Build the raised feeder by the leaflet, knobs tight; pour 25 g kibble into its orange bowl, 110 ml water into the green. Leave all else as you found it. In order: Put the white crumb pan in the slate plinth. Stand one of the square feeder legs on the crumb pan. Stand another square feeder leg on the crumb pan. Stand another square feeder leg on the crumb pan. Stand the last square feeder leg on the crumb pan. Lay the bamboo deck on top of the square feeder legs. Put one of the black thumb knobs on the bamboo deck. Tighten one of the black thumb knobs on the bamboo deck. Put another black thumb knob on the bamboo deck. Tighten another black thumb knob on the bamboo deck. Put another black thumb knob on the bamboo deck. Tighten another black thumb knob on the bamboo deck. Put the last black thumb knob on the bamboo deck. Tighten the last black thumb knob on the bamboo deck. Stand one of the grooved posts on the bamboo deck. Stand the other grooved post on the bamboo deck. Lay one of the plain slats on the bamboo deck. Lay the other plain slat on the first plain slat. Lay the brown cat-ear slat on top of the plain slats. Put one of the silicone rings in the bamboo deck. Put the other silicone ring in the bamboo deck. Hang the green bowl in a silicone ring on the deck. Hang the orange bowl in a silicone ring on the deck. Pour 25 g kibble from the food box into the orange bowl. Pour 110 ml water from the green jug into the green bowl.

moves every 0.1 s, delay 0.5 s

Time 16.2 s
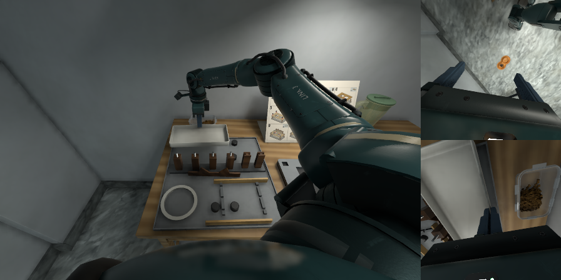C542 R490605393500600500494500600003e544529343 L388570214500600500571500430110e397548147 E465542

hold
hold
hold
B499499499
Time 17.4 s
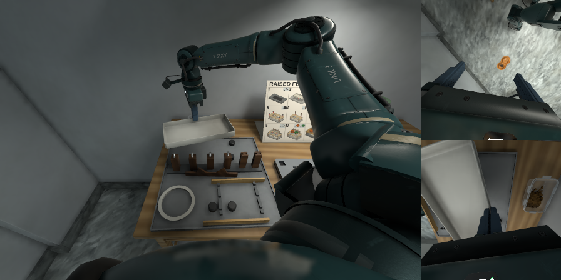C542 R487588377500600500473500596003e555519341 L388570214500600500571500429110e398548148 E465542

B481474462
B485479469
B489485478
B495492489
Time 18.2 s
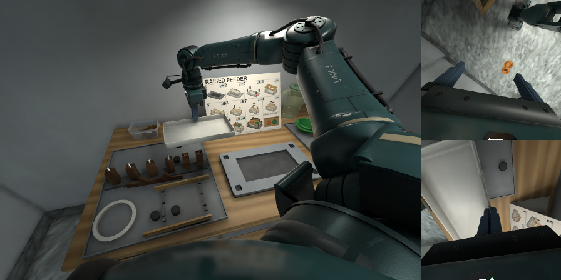C542 R487588377499600500473500596003e553520341 L388570214500600500571500429110e397548148 E465542

B496472468
R500500500 B495468463
B495466461
B495466460
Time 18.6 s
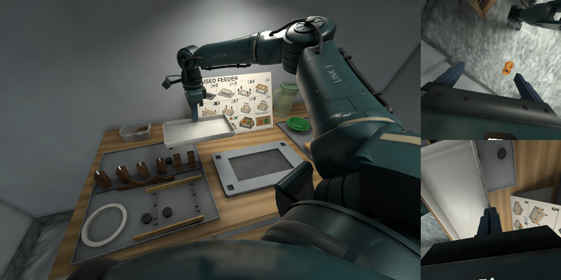C542 R487588377500600500473500596003e554519341 L388570214500600500571500429110e398548149 E465542

B495467462
B495470465
B496473469
B497479475
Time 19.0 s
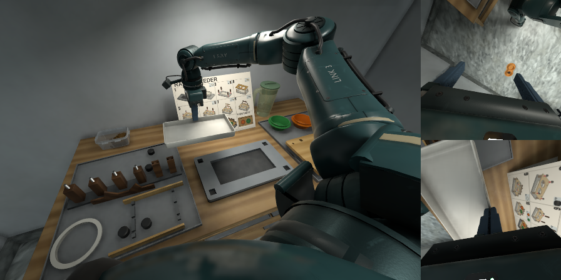C542 R487588377500600500473500596003e555520341 L388570214500600500571500429110e398548149 E465542

B498486483
B499493491
hold
hold
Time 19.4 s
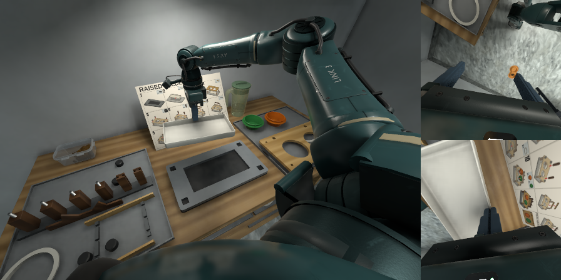C542 R487588377500600500473500596003e554520341 L388570214500600500571500429110e397548149 E465542

hold
hold
R500502498
R498512489500496500500
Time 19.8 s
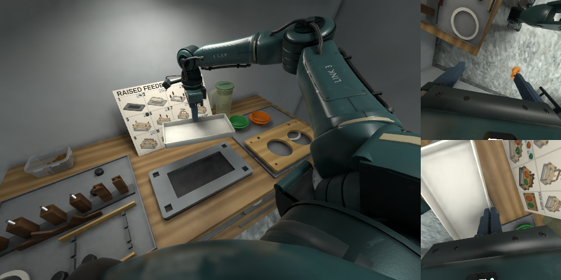C542 R487588377500600500473500596003e551520341 L388570214500600500571500429110e397548147 E465542

R497524478500492500500
R496534469499489500500
R495540466499487500500
R495545466499487499500
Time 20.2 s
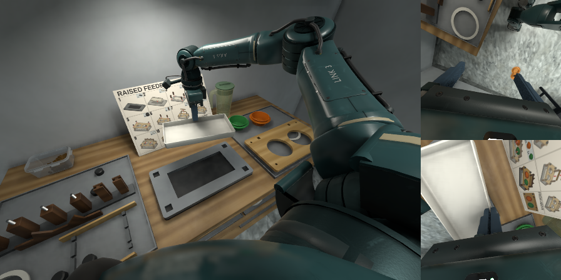C542 R487588377500600500473500596003e552520341 L388570214500600500571500429110e397548147 E465542

R496545472500490500500e496523505
R498539484500494500500
R500530494
R500517499
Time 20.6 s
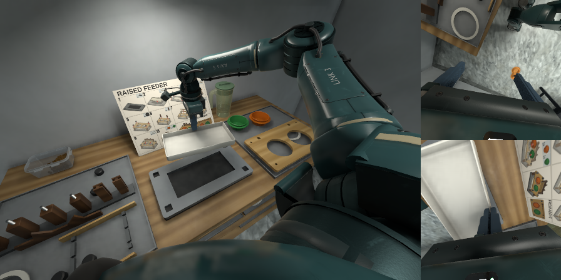C542 R485599367500600500461500592003e553524342 L388570214500600500571500429110e397548147 E465542

R500506500
hold
hold
R500500500
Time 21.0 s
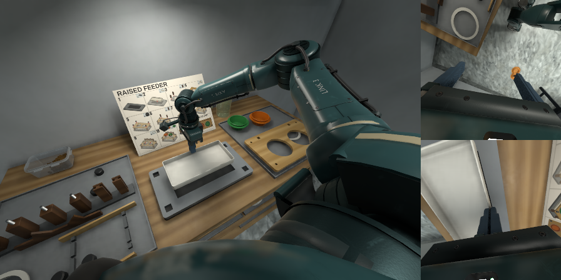C542 R484617358500600500450500587003e551532344 L388570214500600500571500429110e397548147 E465542

R501502500499500500500
R502504501
R503505501
R503505500499500499500
R503505500
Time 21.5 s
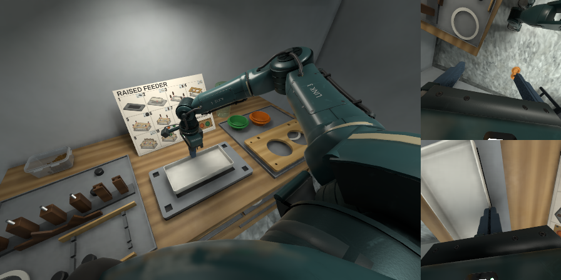C542 R484620358500600500450500587003e550533344 L388570214500600500571500429110e397548147 E465542

R502504501
R502504501
R501505500
R501505500
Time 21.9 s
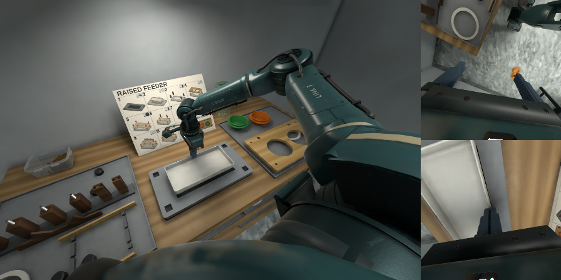C542 R485622358500600500450500587003e551534344 L388570214500600500571500429110e397548147 E465542

R500505500
R500505500
R500505500
R500505500
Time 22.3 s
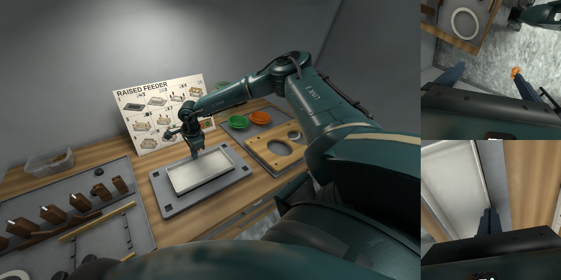C542 R486624358501600499450501587003e550535344 L388570214500600500571500429110e397548147 E465542

R500505499
R500505499
R500505500
R500505500
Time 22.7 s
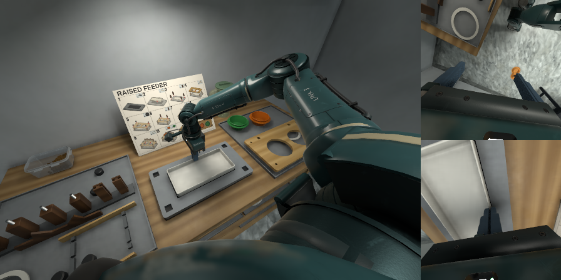C542 R486627358501600499450501587003e550536344 L388570214500600500571500429110e397548147 E465542

R500504500
R500500500
hold
hold
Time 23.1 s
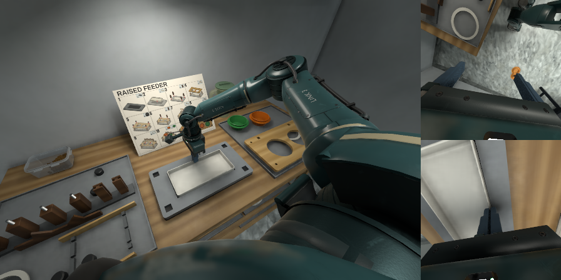C542 R486629358501600499450501587003e549537344 L388570214500600500571500429110e397548147 E465542

hold
hold
hold
R500500500500500500513 L502500499
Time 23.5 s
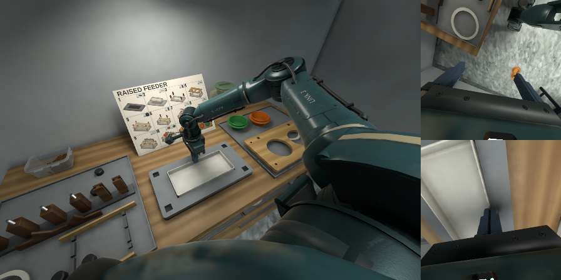C542 R486629358501600499450501587003e549537344 L388570214500600500571500429110e397548147 E465542

R499498500 L503500499
R499485499 L503500499
R495472498
R481472491498501502500
R465478483497501504530
R455485478497501506500 L499501500
